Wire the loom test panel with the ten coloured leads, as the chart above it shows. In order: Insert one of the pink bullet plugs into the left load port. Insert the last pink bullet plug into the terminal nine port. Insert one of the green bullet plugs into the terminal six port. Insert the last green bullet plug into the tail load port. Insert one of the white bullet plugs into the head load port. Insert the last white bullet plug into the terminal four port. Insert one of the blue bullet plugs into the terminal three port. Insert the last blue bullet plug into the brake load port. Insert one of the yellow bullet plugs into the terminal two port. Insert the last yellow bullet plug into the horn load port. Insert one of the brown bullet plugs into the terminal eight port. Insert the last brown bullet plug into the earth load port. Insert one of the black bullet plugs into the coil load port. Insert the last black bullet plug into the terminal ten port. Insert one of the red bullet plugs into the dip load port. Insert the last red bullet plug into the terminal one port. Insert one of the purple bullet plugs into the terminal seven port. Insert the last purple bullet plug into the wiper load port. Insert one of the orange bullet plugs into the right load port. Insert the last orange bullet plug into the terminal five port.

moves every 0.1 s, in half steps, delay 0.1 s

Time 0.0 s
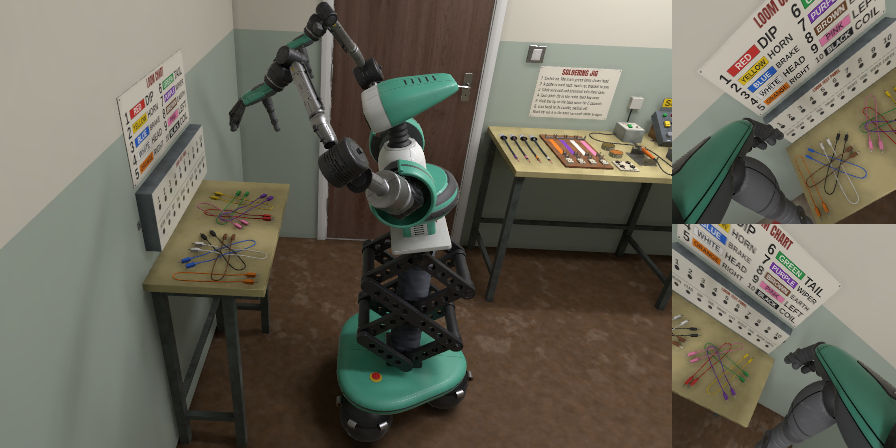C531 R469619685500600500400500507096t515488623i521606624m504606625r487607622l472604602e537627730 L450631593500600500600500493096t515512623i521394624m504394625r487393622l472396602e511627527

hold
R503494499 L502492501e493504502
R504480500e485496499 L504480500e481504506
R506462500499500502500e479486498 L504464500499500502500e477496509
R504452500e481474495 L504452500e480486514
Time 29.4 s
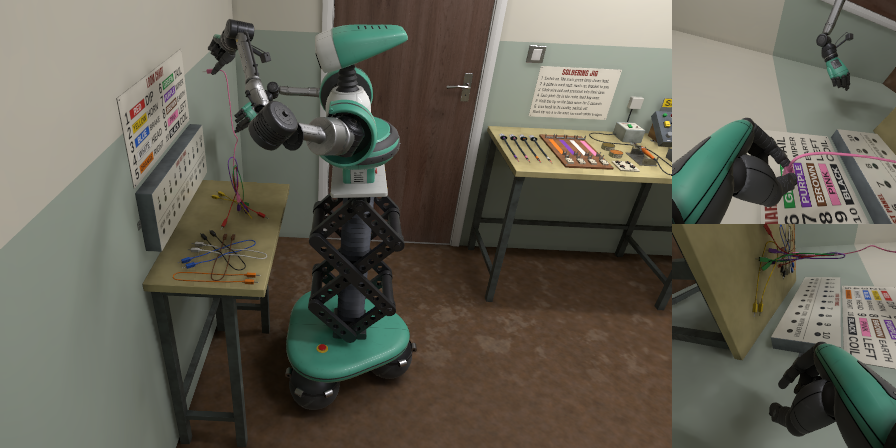C531 R407699757426567503496500400010t515529624i515565626m506544574r490540566l478539560e524663781 L412605648440578517496518402000t516464624i516443626m507455563r490457556l478459551e466614551

L496472494502516501500
L498484495
L501494498500504500500t502480492i504521491
Lt501487496i502514495l500499500
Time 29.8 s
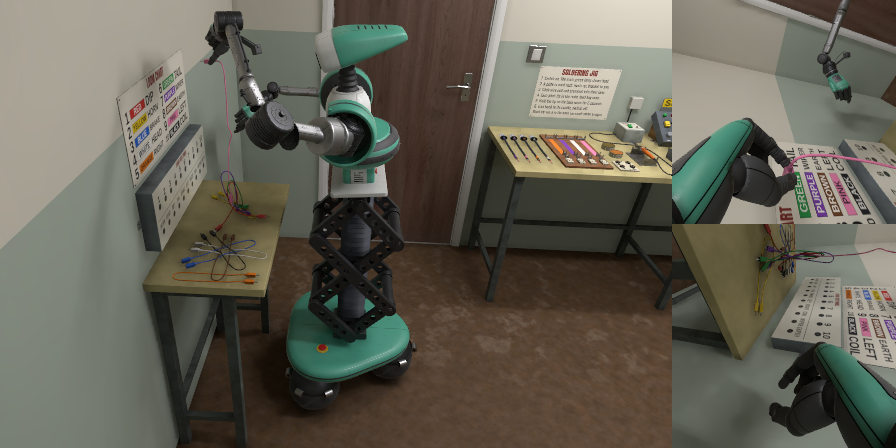C531 R407699757426567503496500400010t515529624i515565626m506544574r490540566l478539560e524663781 L411599647442577525485520403000t516464624i516443626m507455563r490457556l478459551e464615553

L500500500500500500500
Lt502487496
Li502514495
hold
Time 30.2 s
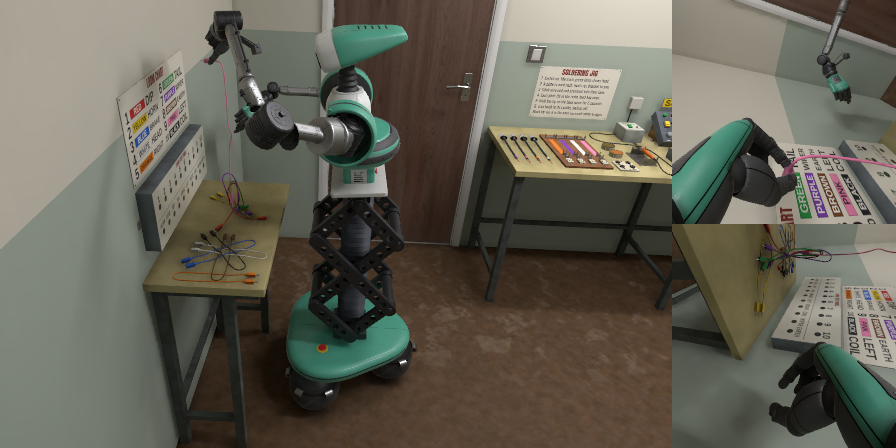C531 R407699757426567503496500400010t515529624i515565626m506544574r490540566l478539560e524663781 L411599647442578525484520403000t515464624i516443626m507455563r490457556l478458551e464615553

hold
hold
hold
hold
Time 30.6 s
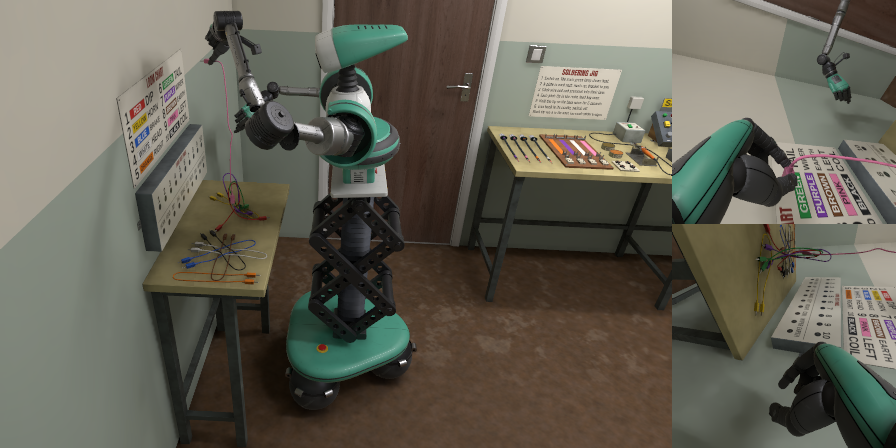C531 R407699757426567503496500400010t515529624i515565626m506544574r490540566l478539560e524663781 L411599647442578525484520403000t516464624i516443626m507455563r490457556l478458551e464615553

R512500485500492500500
R522500470500482500500
R533500453500472500500
R540500445500466500500
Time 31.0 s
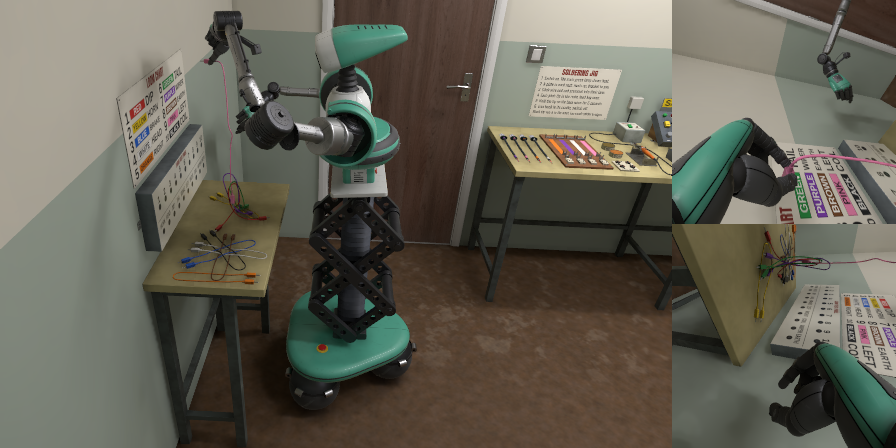C531 R409699754426567498503500400010t515529624i515565626m506544574r490540566l478539560e524664781 L411599647442578525484520403000t516464624i516443626m507455563r490457556l478458551e464615553

R537500448501468498500
R529500458501474498500e497496501
R523500468500480500500e497490503
R517500479500486500500e499494502
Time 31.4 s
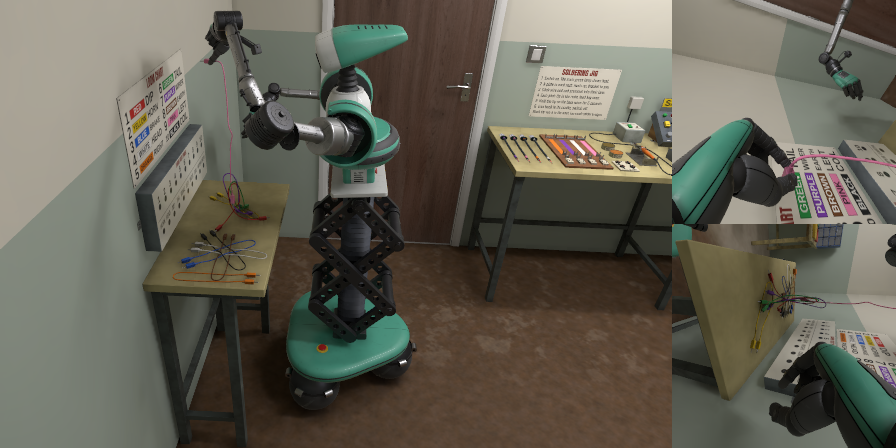C531 R417699743428567482525500403010t515529624i515565626m506544574r490540566l478539560e525665780 L411599647442578525484520403000t516464624i516443626m507455563r490457556l478458551e464615553

hold
R501498496
hold
hold
L513498501505498504500
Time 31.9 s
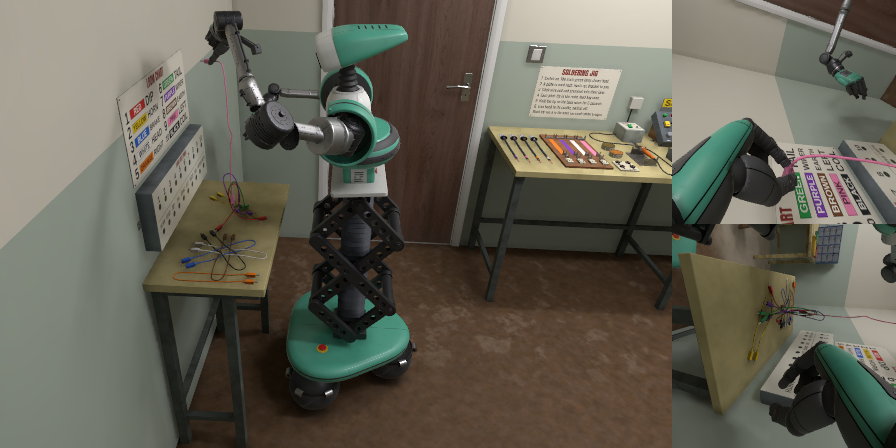C531 R419699740429567477531500405010t515529624i515565626m506544574r490540566l478539560e525665781 L411599647442578525484520403000t516464624i516443626m507455563r490457556l478458551e464615553

L525498501510498508500
L537500499514496509500e529512468
L543498499515496510500e534512466
L549498501519494512500e540516462
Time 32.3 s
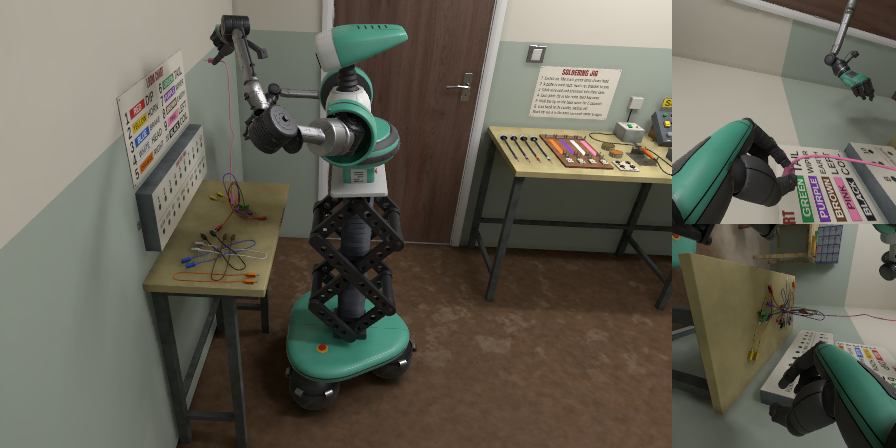C531 R419699740429567477531500405010t515529624i515565626m506544574r490540566l478539560e525665781 L415599647438573529485525404000t516464624i516443626m507455563r490457556l478458551e468616549

L551498502520494514500
L560496506521496517500
L569494509523500517500
L571488516520508516500
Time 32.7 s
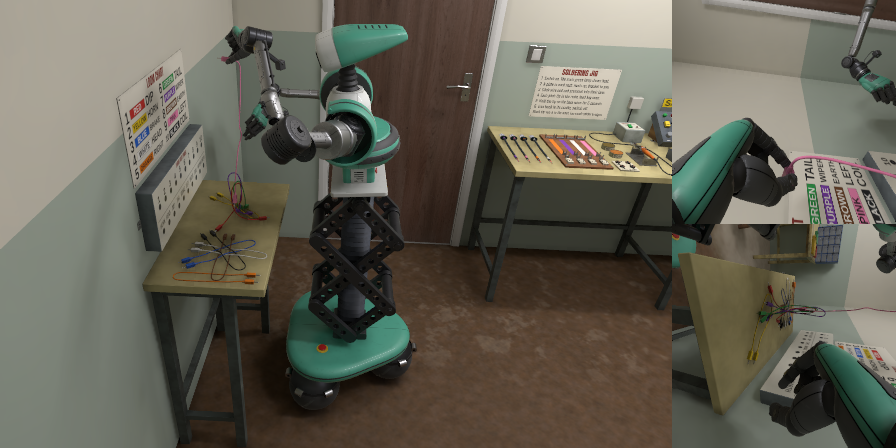C531 R419699740429567477531500405010t515529624i515565626m506544574r490540566l478539560e525664781 L426598648430561536485537408000t516464624i516443626m507455563r490457556l478458551e477620541

L567482521514518514500
L556478528506526511500
L544478530501532509500t502484495i503515495
L535478531495536509500t501486495i502513495e469494518
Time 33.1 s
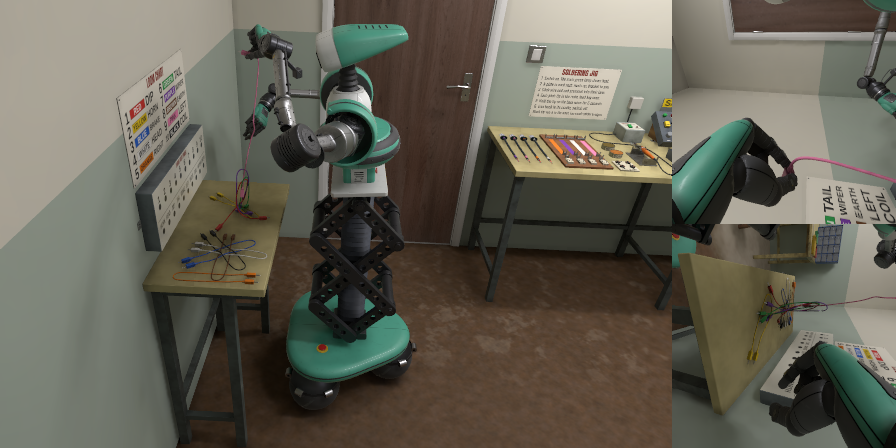C531 R419699740429567477531500405010t515529624i515565626m506544574r490540566l478539560e525664781 L440594653428549550471544415001t516464624i516443626m507455563r490457556l478458551e481623538

L532476529495536509500t502483494i503516494
L532476529495536509500t502481493i503520492
L531478527495534507500t503478491i504522490
L524480522497530507500t503476490i504525489
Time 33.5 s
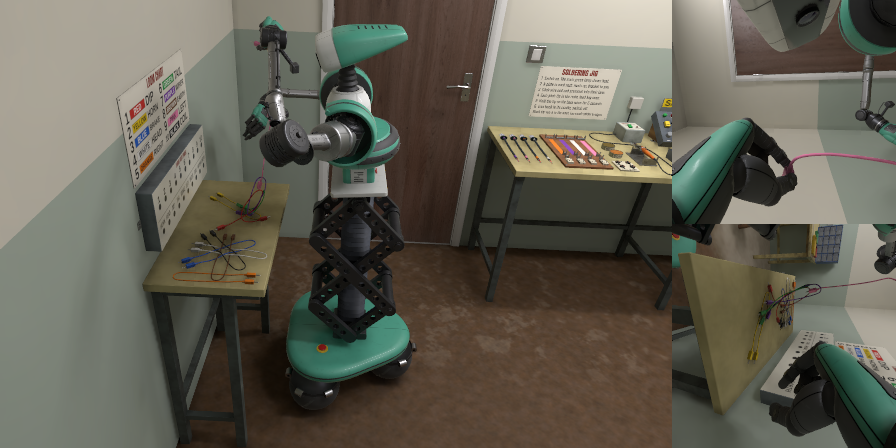C531 R419699740429567477531500405010t515529624i515565626m506544574r490540566l478539560e525665781 L448589660440546566447539425000t515464624i516443626m507455563r490457556l478458551e473622543

L519484518498524506500t503478491i504523490
L514488514499518504500t502486495i501514495
L511492511499512502500t502487496
L507496505501506503500
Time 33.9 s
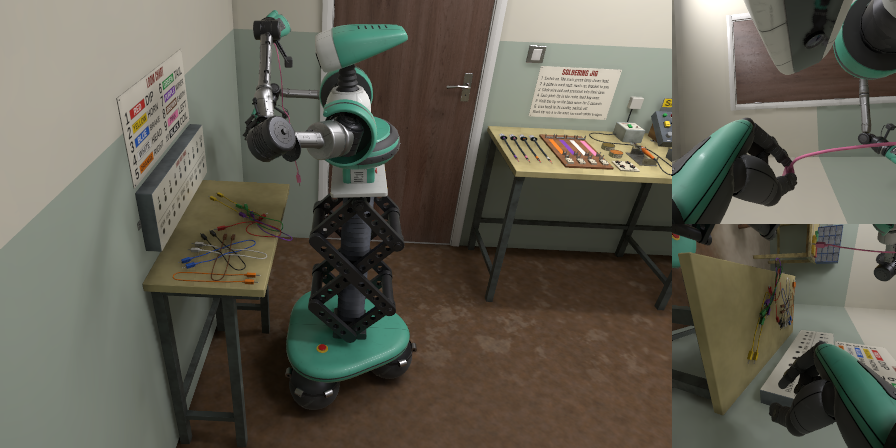C531 R419699740429567477531500405010t515529624i515565626m506544574r490540566l478539560e525665781 L453585664452545575432535435000t515463624i517443626m507455563r490457556l478458551e465622549

hold
L500500500500500500500
hold
hold
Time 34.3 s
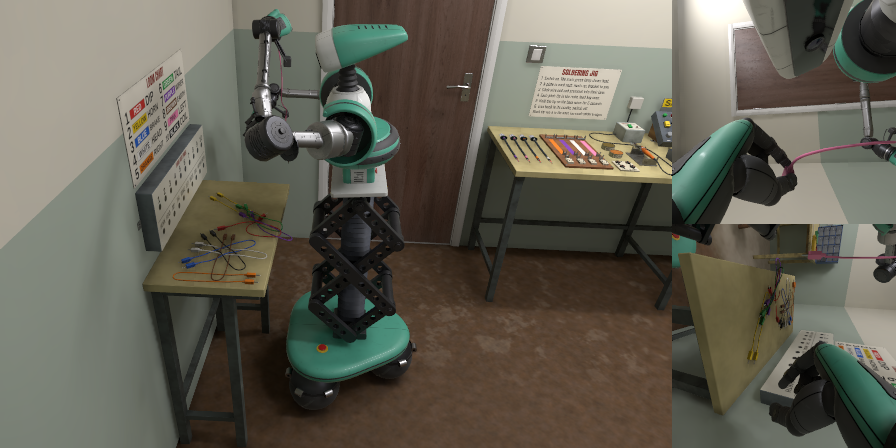C531 R419699740429567477531500405010t515529624i515565626m506544574r490540566l478539560e525665781 L454585665453545576430534437000t515464624i516442626m507455563r490457556l478458551e464622550

hold
hold
hold
hold
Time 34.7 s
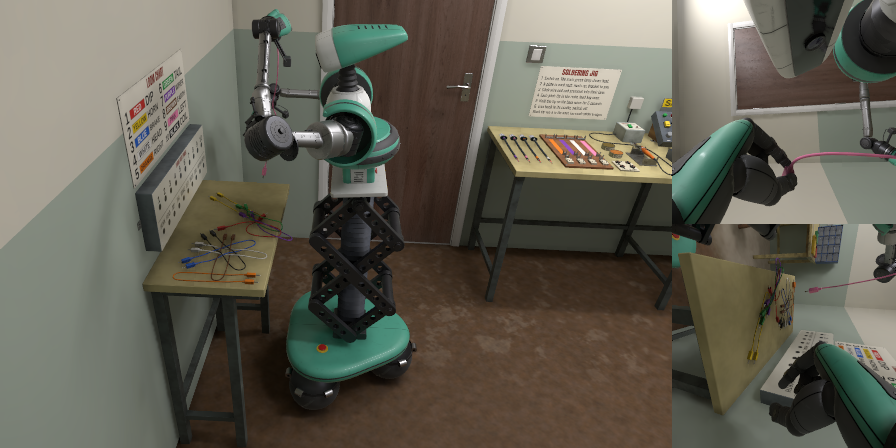C531 R419699740429567477531500405010t515529624i515565626m506544574r490540566l478539560e525665781 L454585665453545576430534437000t515464624i516442626m507455563r490457556l478458551e464622550

hold
hold
hold
hold
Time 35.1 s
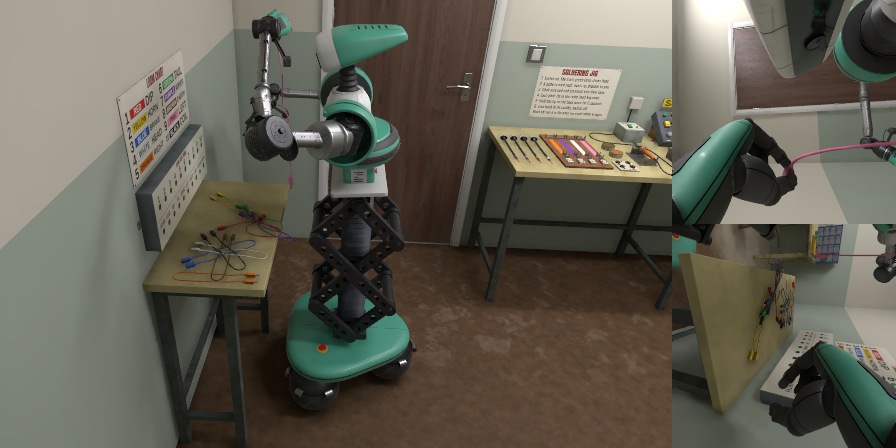C531 R419699740429567477531500405010t515529624i515565626m506544574r490540566l478539560e525665781 L454585665453545576430534437000t515464624i516442626m507455563r490457556l478458551e464622550

hold
hold
hold
hold
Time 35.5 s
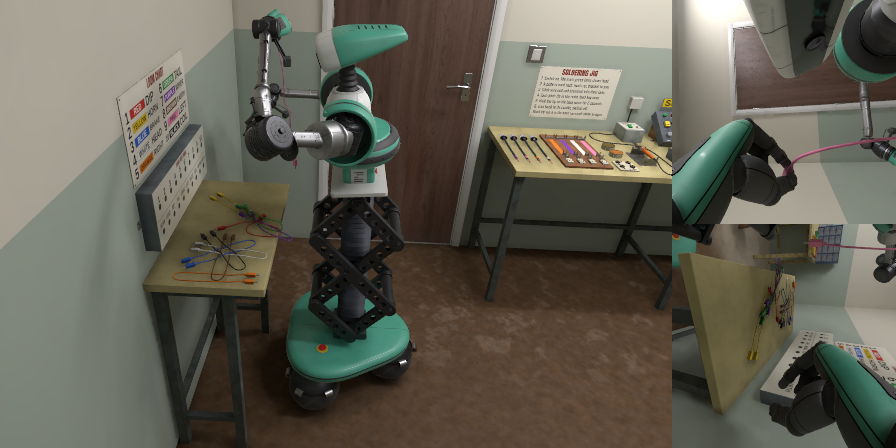C531 R419699740429567477531500405010t515529624i515565626m506544574r490540566l478539560e525665781 L454585665453545576430534437000t515464624i516442626m507455563r490457556l478458551e464622550

hold
hold
Lt503486495i502513495
hold
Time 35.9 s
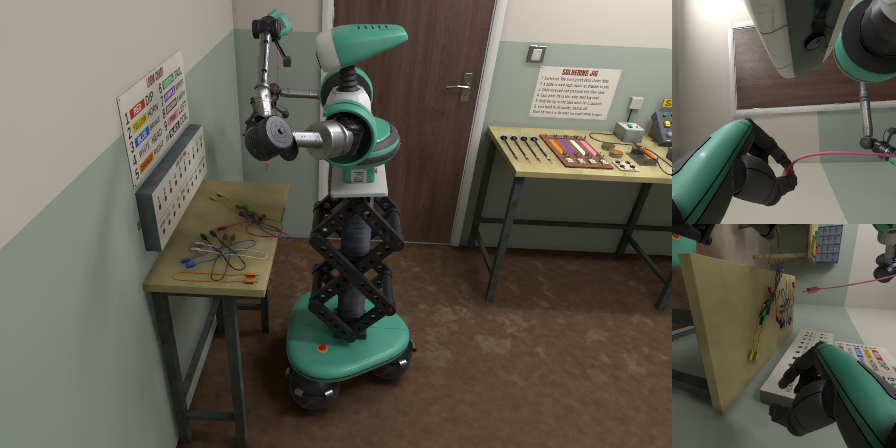C531 R419699740429567477531500405010t515529624i515565626m506544574r490540566l478539560e525665781 L454585665453545576430534437000t515464624i516442626m507455563r490457556l478458551e464622550

hold
hold
hold
hold
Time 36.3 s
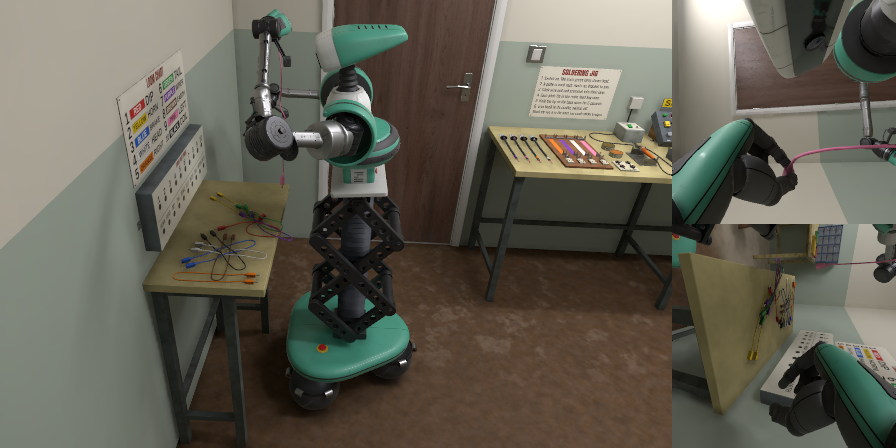C531 R419699740429567477531500405010t515529624i515565626m506544574r490540566l478539560e525665781 L454585665453545576430534437000t516464624i516442626m507455563r490457556l478458551e464622550

hold
hold
hold
hold
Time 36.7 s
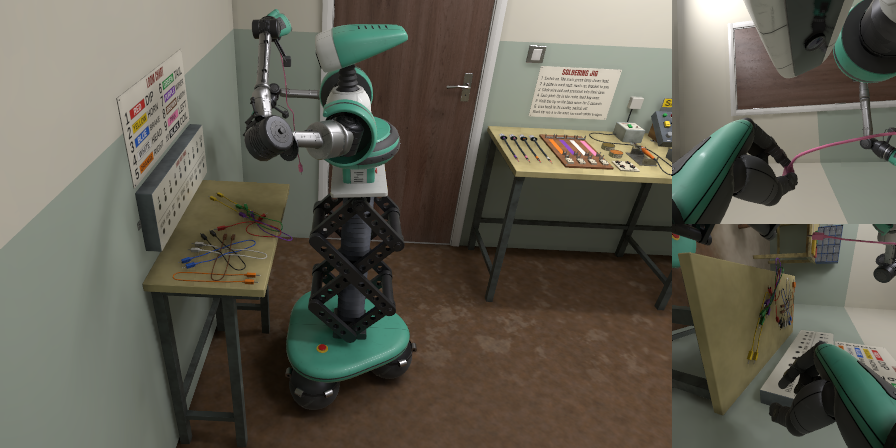C531 R419699740429567477531500405010t515529624i515565626m506544574r490540566l478539560e525665781 L454585665453545576430534437000t516464624i516442626m507455563r490457556l478458551e464622550

hold
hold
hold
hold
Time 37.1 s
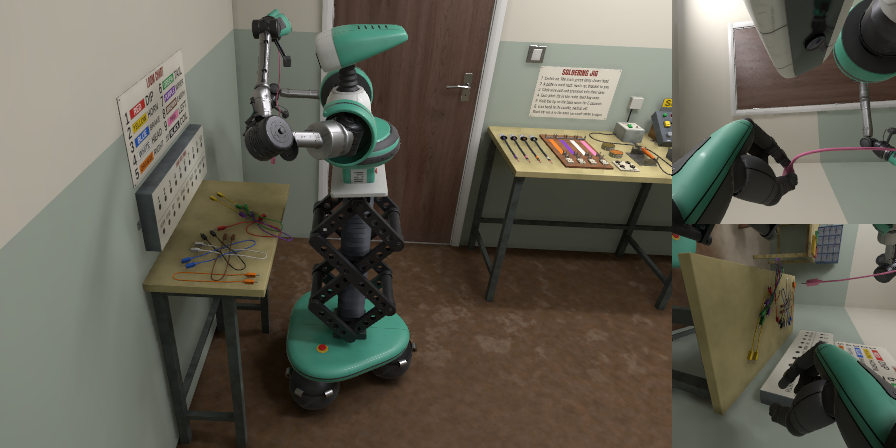C531 R419699740429567477531500405010t515529624i515565626m506544574r490540566l478539560e525665781 L454585665453545576430534437000t516464624i516442626m507455563r490457556l478458551e464622550

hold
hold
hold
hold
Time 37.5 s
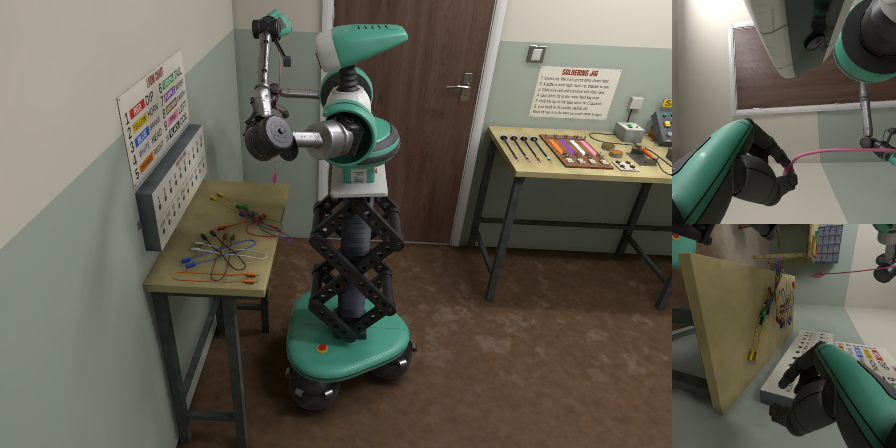C531 R419699740429567477531500405010t515529624i515565626m506544574r490540566l478539560e525665781 L454585665453545576430534437000t516464624i516442626m507455563r490457556l478458551e464622550

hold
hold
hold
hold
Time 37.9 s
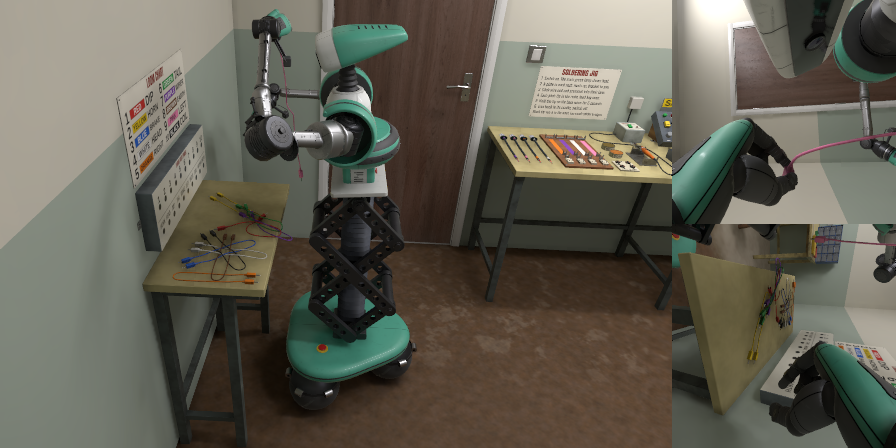C531 R419699740429567477531500405010t515529624i515565626m506544574r490540566l478539560e525665781 L454585665453545576430534437000t516464624i516442626m507455563r490457556l478458551e464622550

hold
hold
Lt500487495i502514495
hold
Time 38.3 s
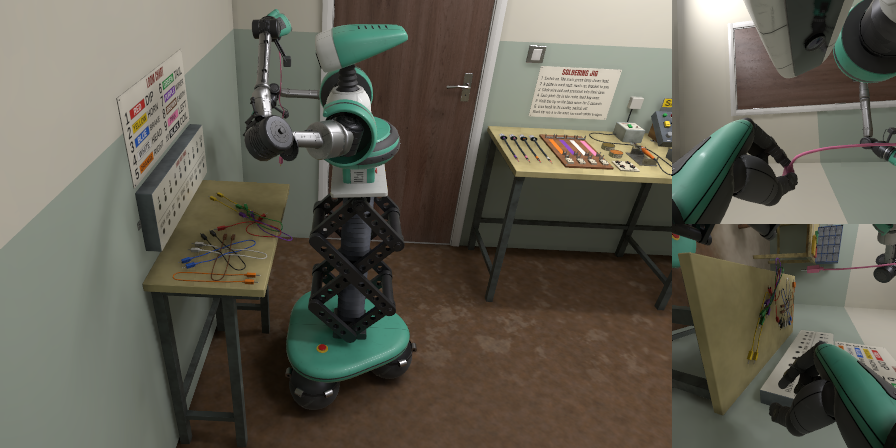C531 R419699740429567477531500405010t515529624i515565626m506544574r490540566l478539560e525665781 L454585665453545576430534437000t516464624i516442626m507455563r490457556l478458551e464622550

hold
hold
hold
hold
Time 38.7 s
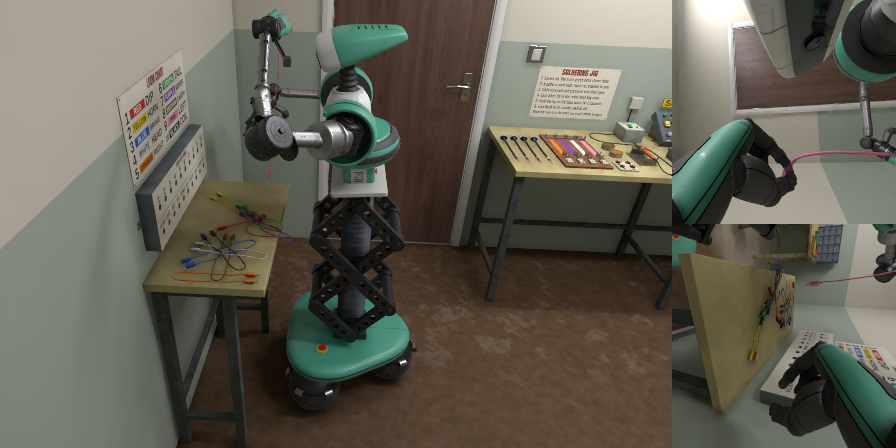C531 R419699740429567477531500405010t515529624i515565626m506544574r490540566l478539560e525665781 L454585665453545576430534437000t515464624i516442626m507455563r490457556l478458551e464622550

hold
hold
hold
hold
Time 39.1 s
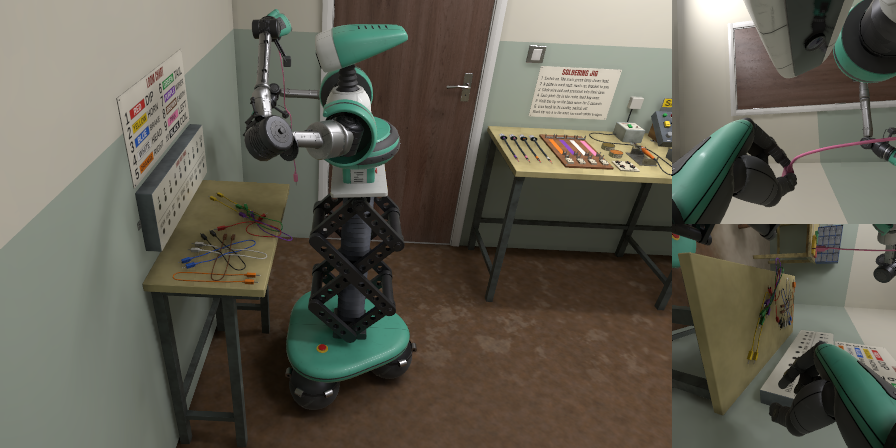C531 R419699740429567477531500405010t515529624i515565626m506544574r490540566l478539560e525665781 L454585665453545576430534437000t515464624i516442626m507455563r490457556l478458551e464622550

hold
hold
hold
hold
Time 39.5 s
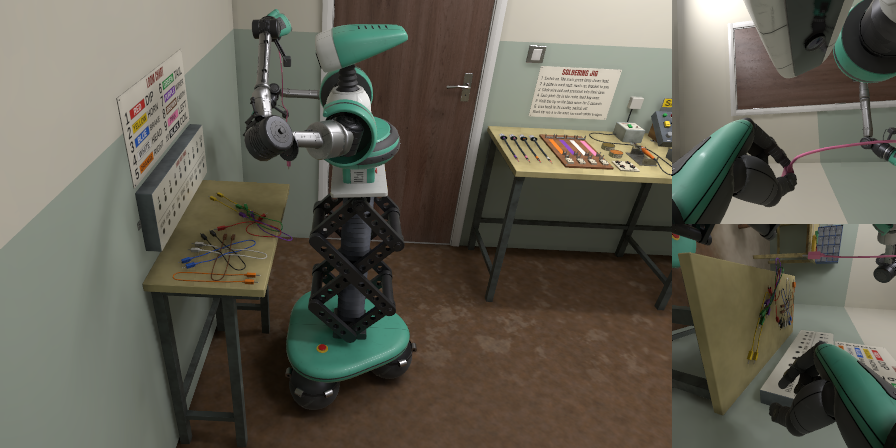C531 R419699740429567477531500405010t515529624i515565626m506544574r490540566l478539560e525665781 L454585665453545576430534437000t515464624i516442626m507455563r490457556l478458551e464622550

hold
hold
hold
hold
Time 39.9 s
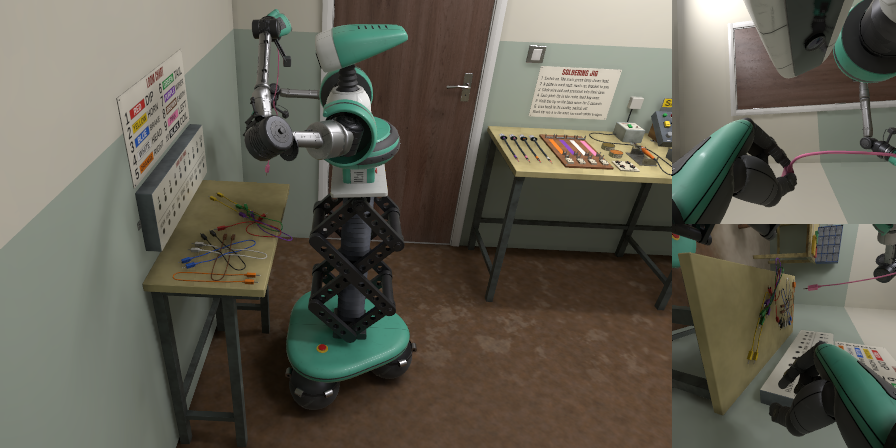C531 R419699740429567477531500405010t515529624i515565626m506544574r490540566l478539560e525665781 L454585665453545576430534437000t515464624i516442626m507455563r490457556l478458551e464622550

Lt502487496
hold
hold
hold
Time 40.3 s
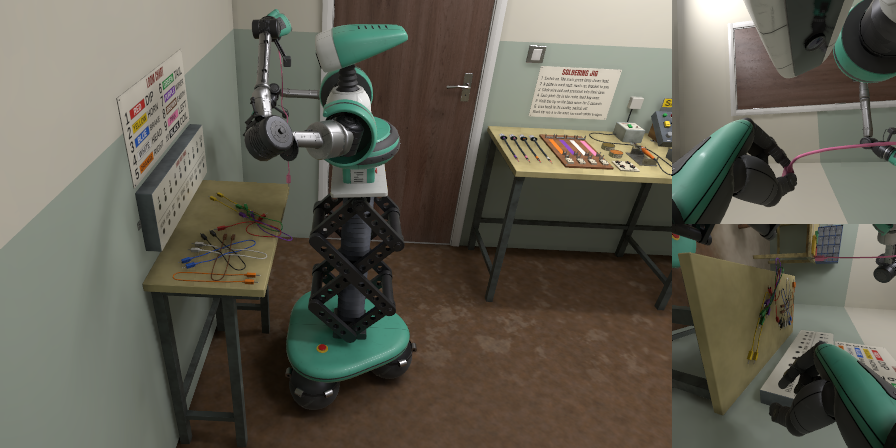C531 R419699740429567477531500405010t515529624i515565626m506544574r490540566l478539560e525665781 L454585665453545576430534437000t515464624i516442626m507455563r490457556l478458551e464622550

hold
hold
hold
hold
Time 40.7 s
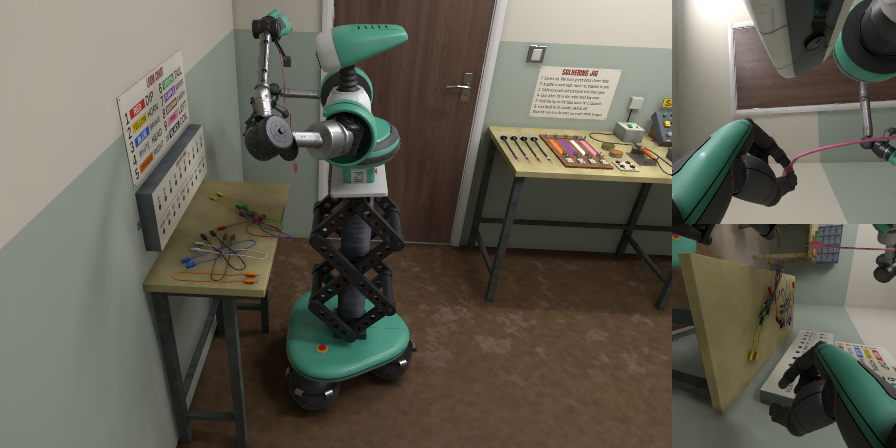C531 R419699740429567477531500405010t515529624i515565626m506544574r490540566l478539560e525665781 L454585665453545576430534437000t515464624i516442626m507455563r490457556l478458551e464622550

hold
hold
hold
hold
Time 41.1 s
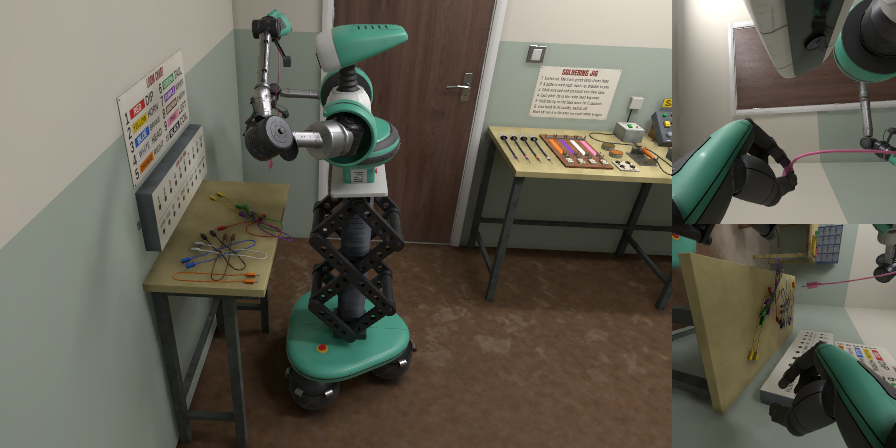C531 R419699740429567477531500405010t515529624i515565626m506544574r490540566l478539560e525665781 L454585665453545576430534437000t515464624i516442626m507455563r490457556l478458551e464622550

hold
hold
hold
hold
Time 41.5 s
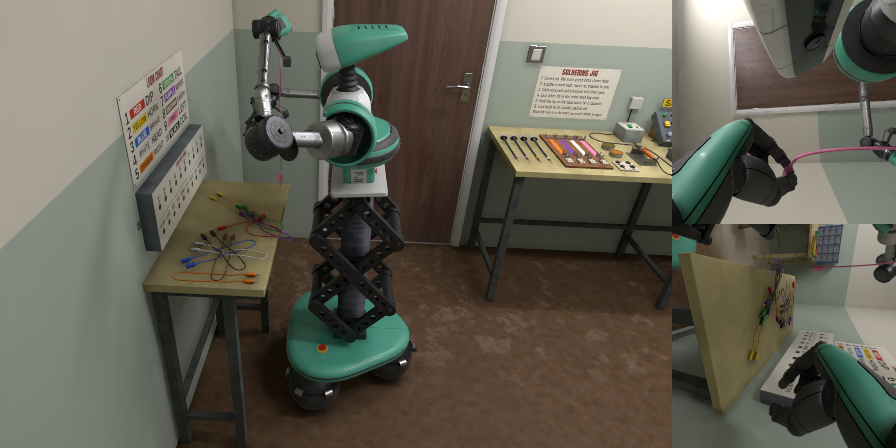C531 R419699740429567477531500405010t515529624i515565626m506544574r490540566l478539560e525665781 L454585665453545576430534437000t515464624i516442626m507455563r490457556l478458551e464622550

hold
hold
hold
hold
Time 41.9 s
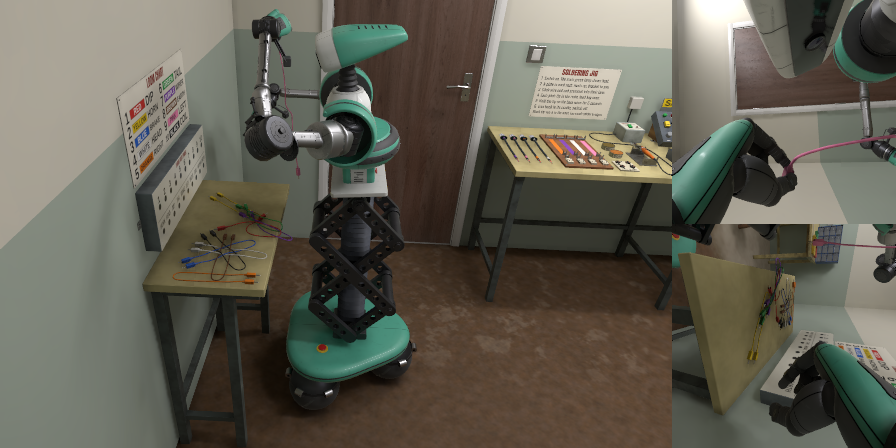C531 R419699740429567477531500405010t515529624i515565626m506544574r490540566l478539560e525665781 L454585665453545576430534437000t515464624i516442626m507455563r490457556l478458551e464622550

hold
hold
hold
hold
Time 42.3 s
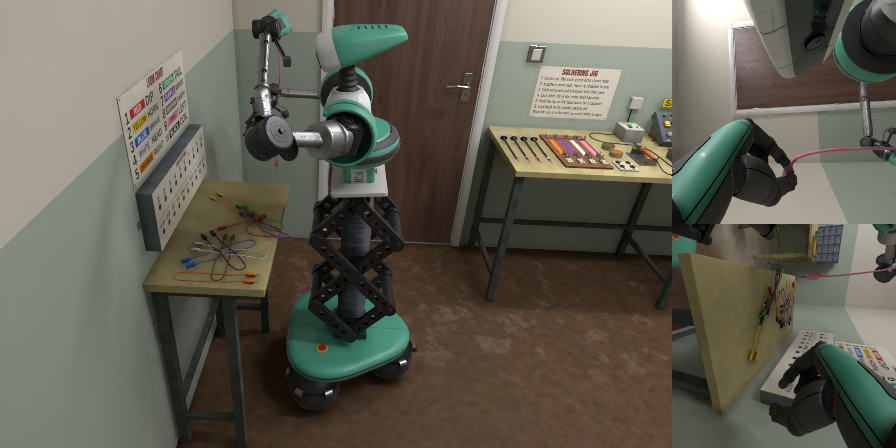C531 R419699740429567477531500405010t515529624i515565626m506544574r490540566l478539560e525665781 L454585665453545576430534437000t515464624i516442626m507455563r490457556l478458551e464622550

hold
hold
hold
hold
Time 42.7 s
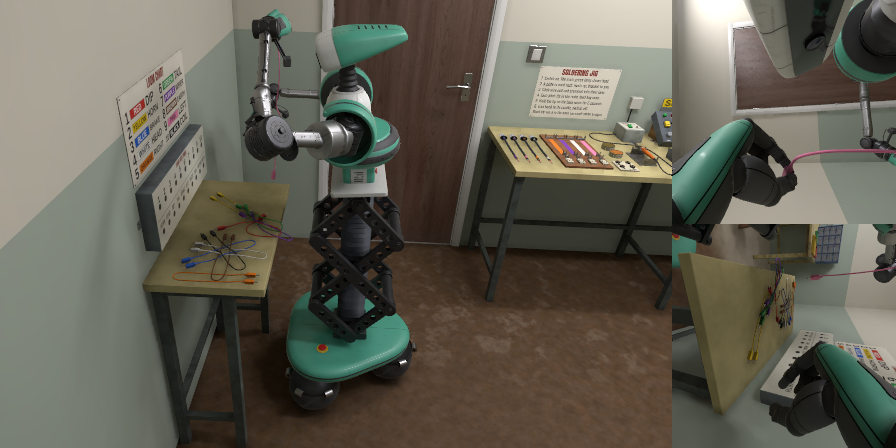C531 R419699740429567477531500405010t515529624i515565626m506544574r490540566l478539560e525665781 L454585665453545576430534437000t515464624i516442626m507455563r490457556l478458551e464622550

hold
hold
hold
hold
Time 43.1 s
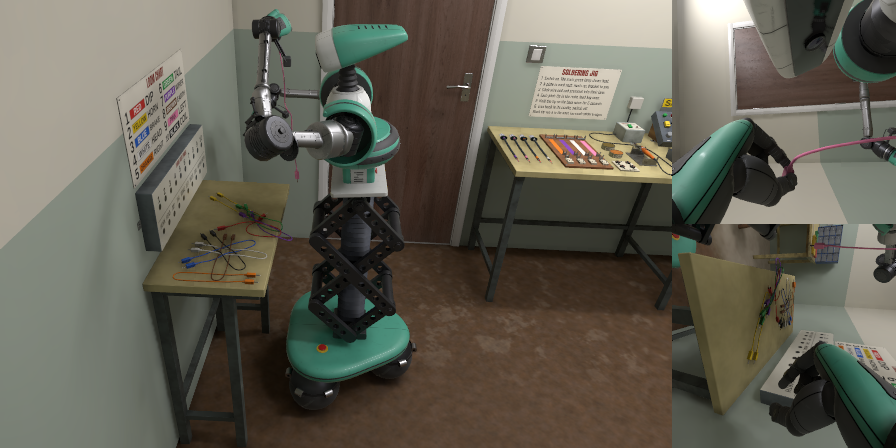C531 R419699740429567477531500405010t515529624i515565626m506544574r490540566l478539560e525665781 L454585665453545576430534437000t515464624i516442626m507455563r490457556l478458551e464622550

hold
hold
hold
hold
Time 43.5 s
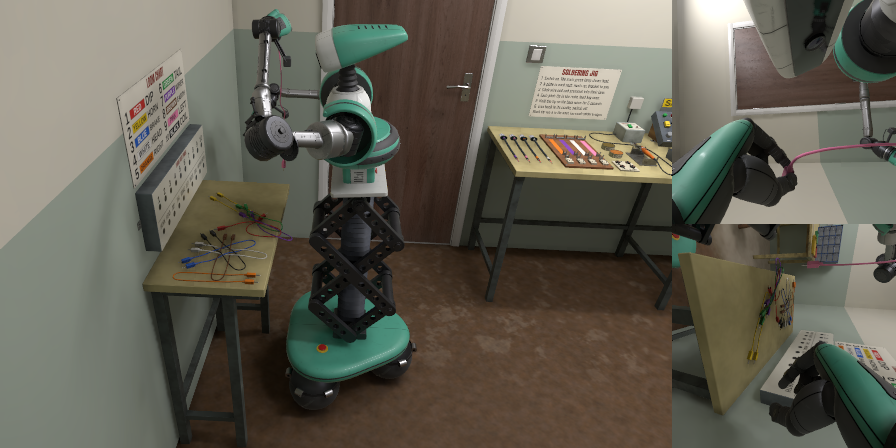C531 R419699740429567477531500405010t515529624i515565626m506544574r490540566l478539560e525665781 L454585665453545576430534437000t515464624i516442626m507455563r490457556l478458551e464622550

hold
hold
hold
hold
